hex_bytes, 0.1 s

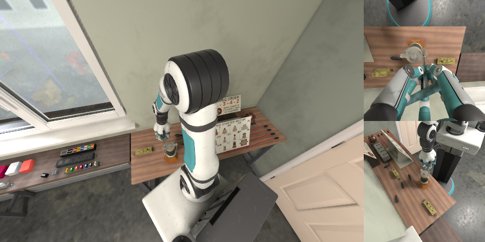R -121 678 433, -6 100 -6, -78 -1 63, 1, tips 0 -10 147, 11 -5 148, 7 6 147, -3 6 148, -6 -3 149. Base. Camera 1008, 0 76 64, 100 0 0

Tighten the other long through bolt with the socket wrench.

81F82A80F7F2803573D0880080080080080080080080080080080080080F7F07FF800800800
